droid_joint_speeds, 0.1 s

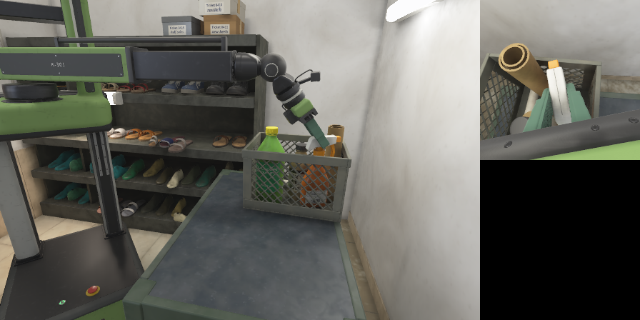R joints -47 256 11 -53 -19, 660 702 230, 30 54 -79, 88 -48 0, 24. Torso joints 584. Camera 1139 105 425, -79 51 -33, 54 84 1

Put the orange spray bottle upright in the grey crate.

[0.00, 0.000, 0.00, 0.01, 0.00, 1.00, -0.005]
